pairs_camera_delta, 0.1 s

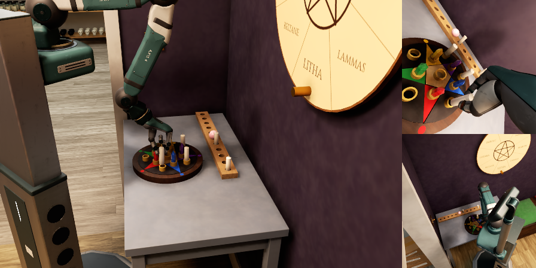R -141 60 1344, 1 95 31, 95 -11 30, 6, tips 16 32 124, 16 60 126, 7 45 62. Base. Camera 782, 1 -89 -46

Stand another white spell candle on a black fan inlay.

position x=+1 y=+4 z=+2 rotation rx=+0.1 ry=-0.1 rz=+0.0 grip=-6 thumb thumb_x=+1 thumb_y=+8 thumb_z=-2 index index_x=+1 index_y=-9 index_z=-3 middle middle_x=+0 middle_y=+0 middle_z=+0 | base forward=+0 left=+0 turn_left=+0.0
